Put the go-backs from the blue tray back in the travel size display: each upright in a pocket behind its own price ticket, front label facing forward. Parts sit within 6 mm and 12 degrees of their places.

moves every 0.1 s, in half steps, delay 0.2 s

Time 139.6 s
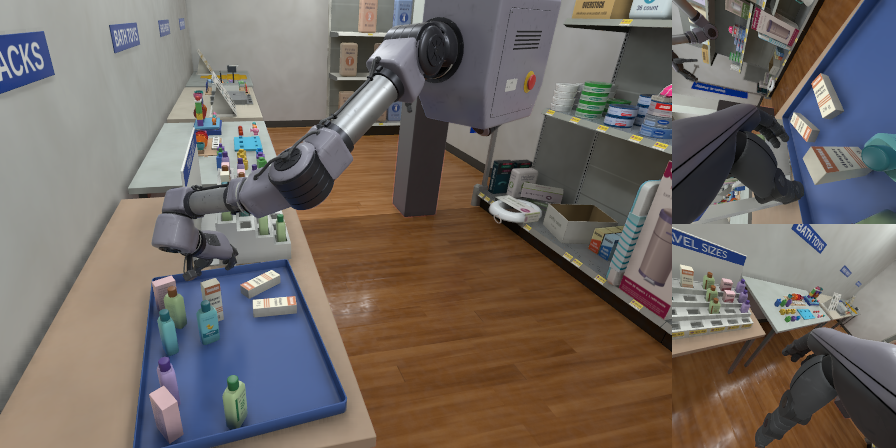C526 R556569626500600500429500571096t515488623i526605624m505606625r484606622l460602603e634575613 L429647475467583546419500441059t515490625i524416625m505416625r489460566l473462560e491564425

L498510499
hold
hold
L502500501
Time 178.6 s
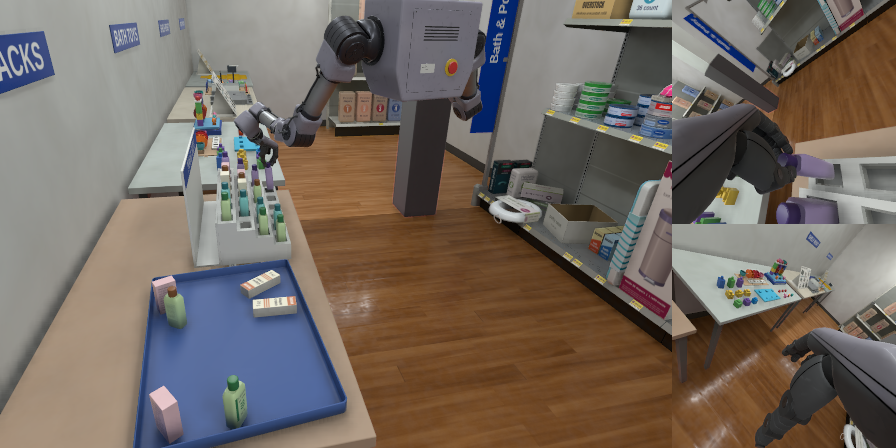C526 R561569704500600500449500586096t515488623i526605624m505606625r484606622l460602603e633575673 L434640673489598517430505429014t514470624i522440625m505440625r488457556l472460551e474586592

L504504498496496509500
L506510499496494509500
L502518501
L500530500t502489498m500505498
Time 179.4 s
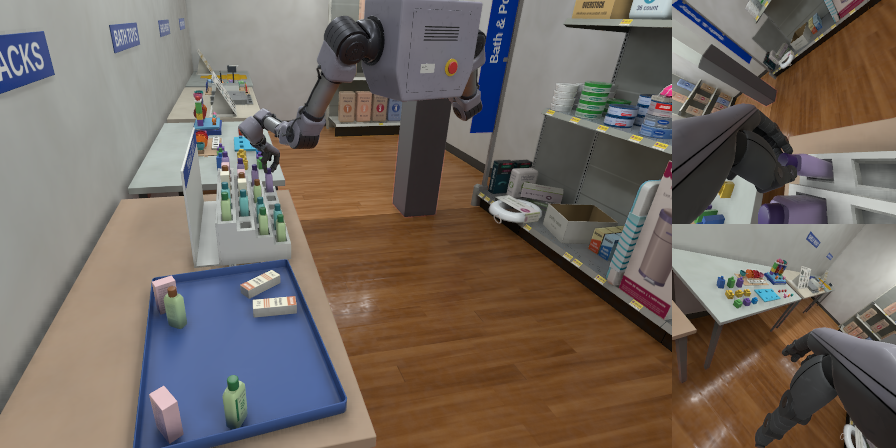C526 R561569704500600500449500586096t515488623i526605624m505606625r484606622l460602603e633575673 L434648673483598514432499427014t515470624i522440625m505440625r488457556l472460551e477587592

hold
L500500500
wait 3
L500500497
hold
L500500500
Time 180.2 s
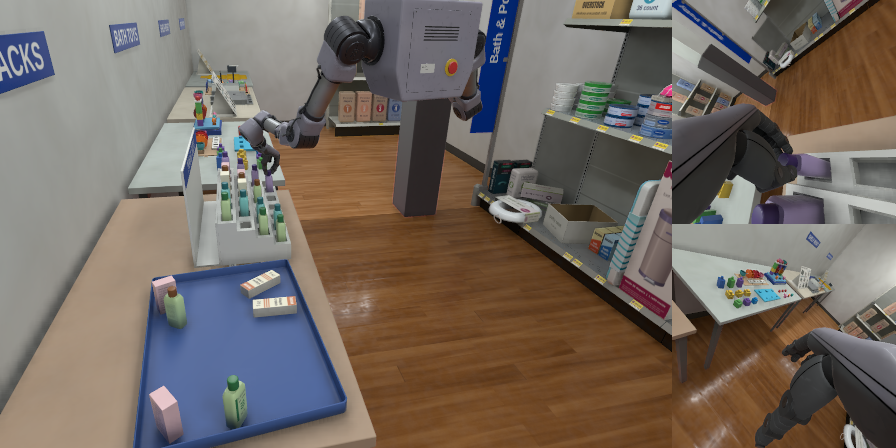C526 R561569704500600500449500586096t515488623i526605624m505606625r484606622l460602603e633575673 L434649673483598515432499427014t515469624i522440625m505440625r488457556l472460551e477587593

hold
Lt501495498i500502499m500502499
L500504500t501500500i500501500m500501500
L500506500t500501500i500499500m500499500
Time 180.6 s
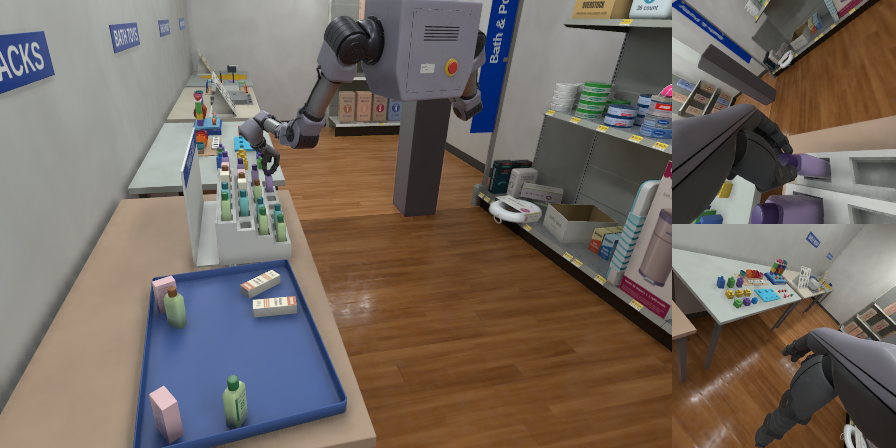C526 R561569704500600500449500586096t515488623i526605624m505606625r484606622l460602603e633575673 L434649673483598515432499427014t515470624i522440625m505440625r488457556l472460551e477587592

L500506500
Lt500501500i500499500m500499500
Lt500501500i500499500m500499500
L501492498t500505500i501495500m500494500
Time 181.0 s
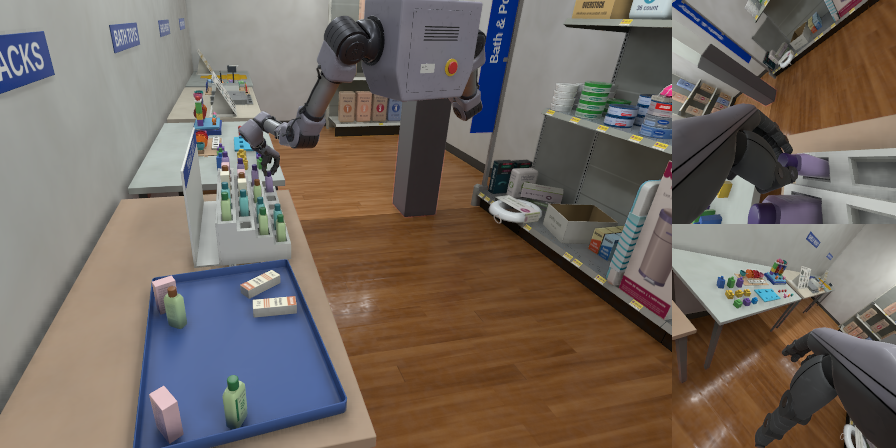C526 R561569704500600500449500586096t515488623i526605624m505606625r484606622l460602603e633575673 L434650673483597515432499427018t515471625i522439625m505438625r488457556l472460551e477587593

L501476498t500507500i501491500m500490500r500502504l500501504
L502458487500502500500t500508500i501489500m500490500r500503507l501502505
L510448467498504499500t500505500l501502506
L519452437497508498500t500502500r500501505l500501504
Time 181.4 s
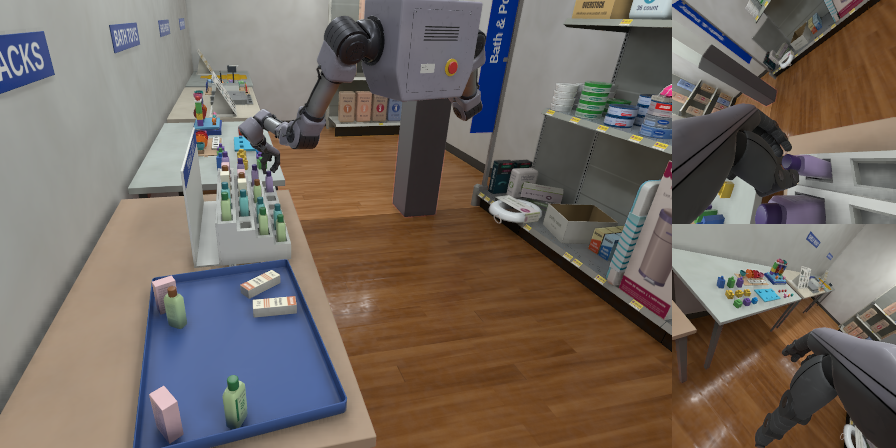C526 R561569704500600500449500586096t515488623i526605624m505606625r484606622l460602603e633575673 L434646673483597515432499427030t515477625i522432625m505431625r488458558l473461554e477588592

L529464407497512498500r500500503l500500503
L535476386497516498500r500500503
L537480380497516498500
L537480380498516496500
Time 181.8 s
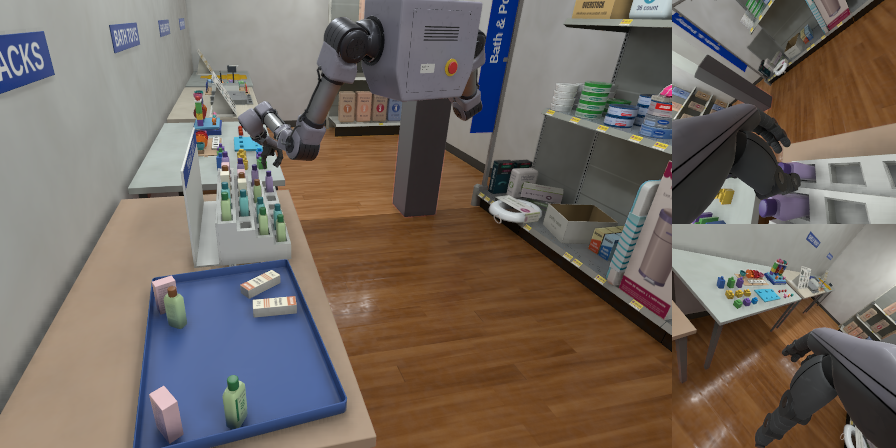C526 R561569704500600500449500586096t515488623i526605624m505606625r484606622l460602603e633574673 L439637657485598514427499432038t515480625i523426625m505427625r489460565l473462559e478593577

L535480386496516495500
L533482400495514496500
L527486420497510498500
L519490444500508497500
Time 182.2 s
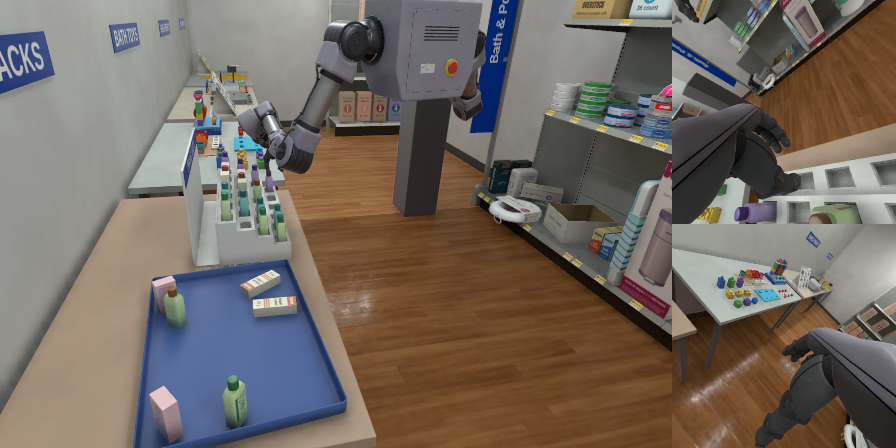C526 R561569704500600500449500586096t515488623i526605624m505606625r484606622l460602603e633574673 L447632631488598514419498441038t515480625i523426625m505427625r489460566l473462559e475593548

L506496475500504497500
L501500496
hold
hold
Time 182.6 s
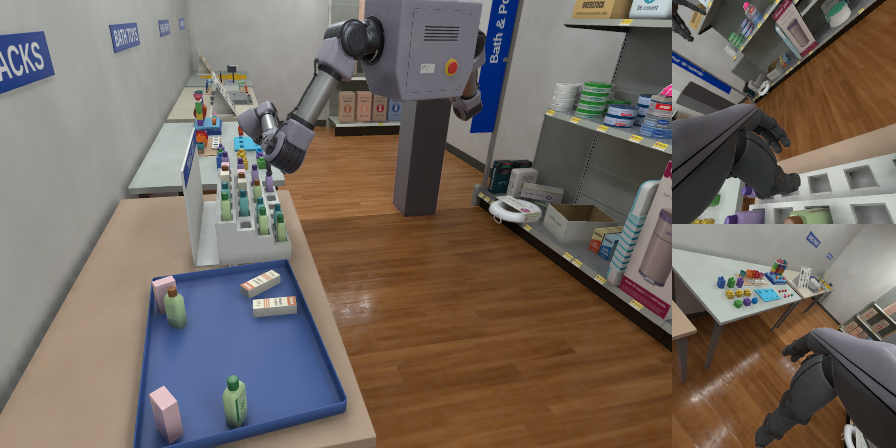C526 R561569704500600500449500586096t515488623i526605624m505606625r484606622l460602603e633575673 L450630622489598514417499445038t515480625i523426625m505427625r489460566l473462559e470586533

hold
B499500501
B495503504
B487507511
B478512520
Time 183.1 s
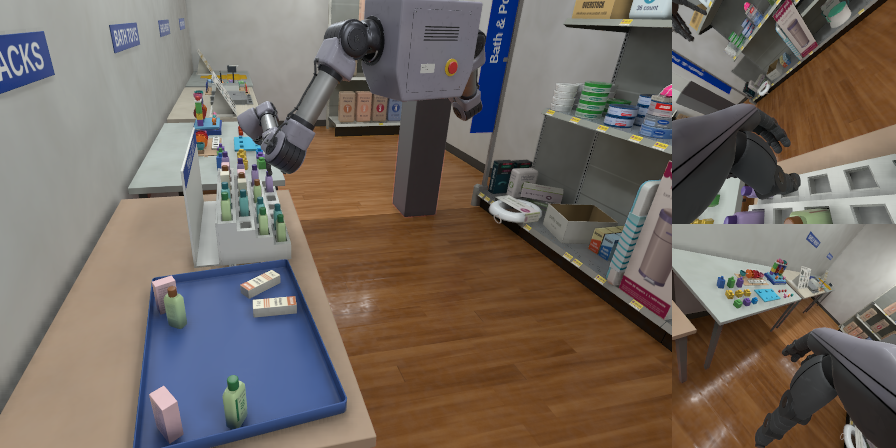C526 R561569704500600500449500586096t515488623i526605624m505606625r484606622l460602603e633575673 L450630621490599513417499444038t515480625i523426625m505427625r489460566l473462559e470586533

B469516529
B462520535
B455524542
B449526548
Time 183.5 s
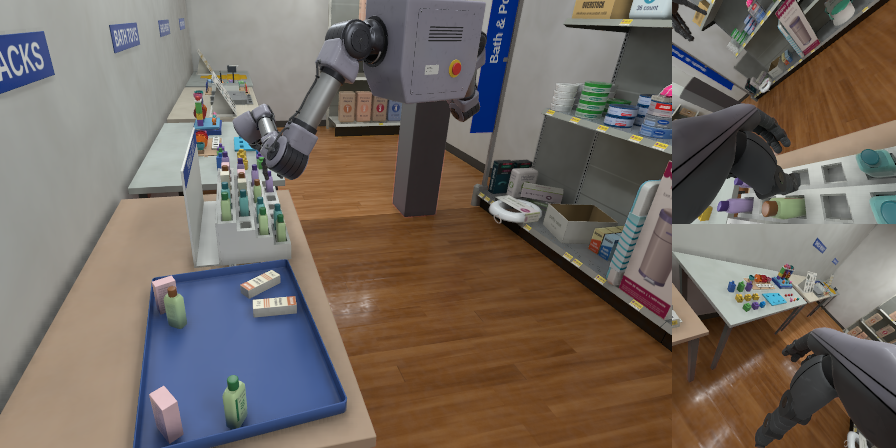C526 R553569692500600500443500582096t515488623i526605624m505606625r484606622l460602603e625575664 L449630602489599513421499439038t515480625i523426625m505427625r489460566l473462559e475586510

B445528551
B443529552
B440530556
B439530556
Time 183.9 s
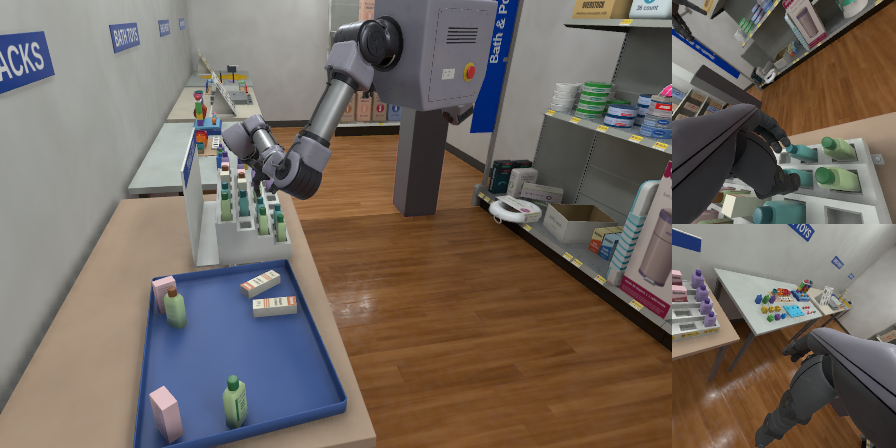C526 R541569668500600500433500574096t515488623i526605624m505606625r484606622l460602603e617575651 L449630565487599511429499429038t515480625i523426625m505427625r489460566l473462559e485586481

B441529554
B444528552
B449526548
B455523542
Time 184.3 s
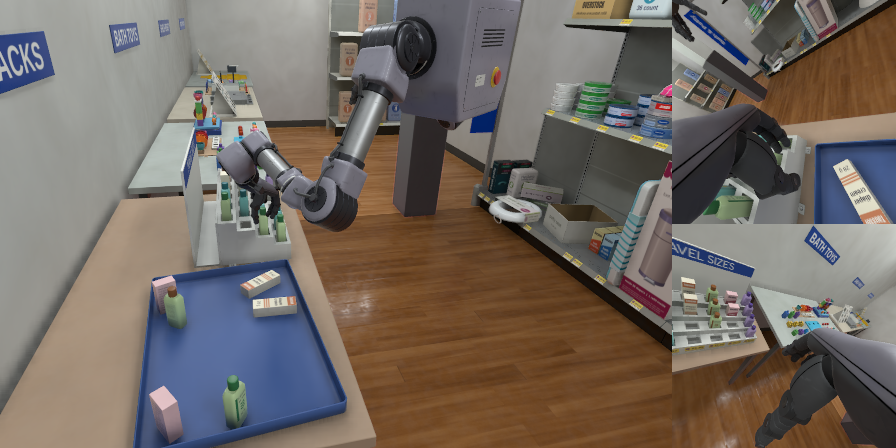C526 R529569633500600500421500562096t515488623i526605624m505606625r484606622l460602603e607575629 L456630516486599509442499418038t515480625i523426625m505427625r489460566l473462559e506586440

L499500504 B461520536
B467517531
B476513523
B485508514
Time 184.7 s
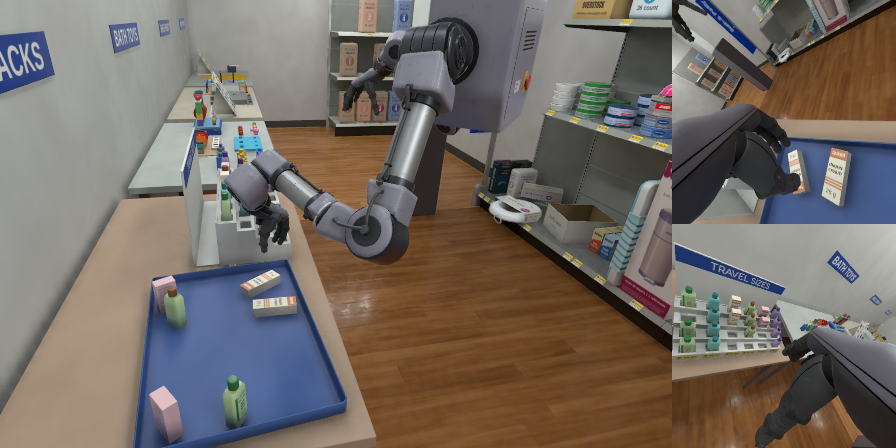C526 R525569605500600500414500551096t515488623i526605624m505606625r484606622l460602603e602575612 L468630479484599507454499411038t515480625i523426625m505427625r489460566l473462559e527586411

B494503505
hold
hold
hold
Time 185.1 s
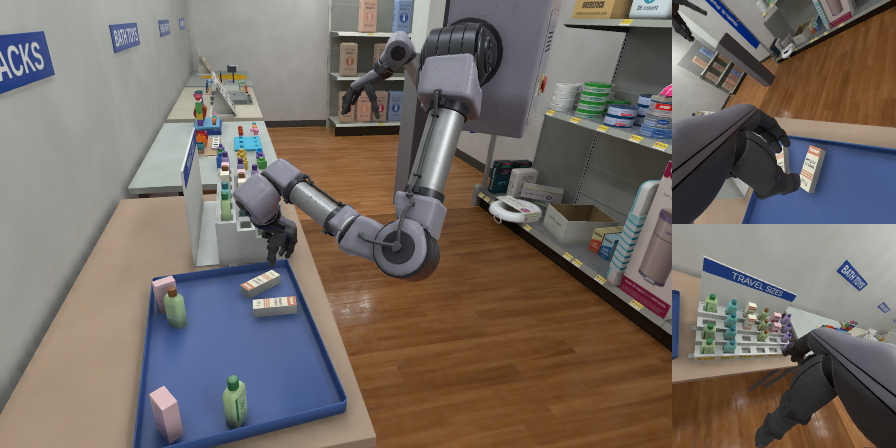C526 R524569595500600500411500546096t515488623i526605624m505606625r484606622l460602603e602575605 L473630466484599506458499409038t515480625i523426625m505427625r489460566l473462559e536586401

hold
L496506475500502500500
L491512448502504501500
L486518422500508503500
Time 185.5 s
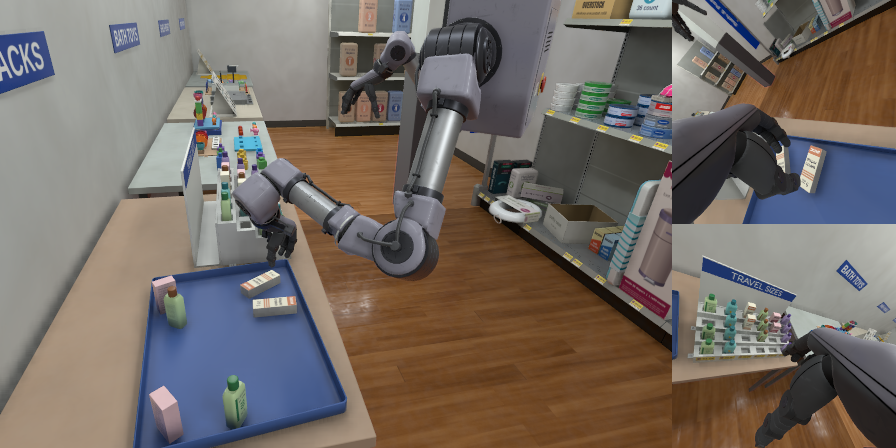C526 R524569595500600500411500547096t515488623i526605624m505606625r484606622l460602603e602575605 L473630466484599506458499409038t515480625i523426625m505427625r489460566l473462559e535585399

L484524408503510502500
L481528391503510502500
L480528383502510504500
L478530379502512504500
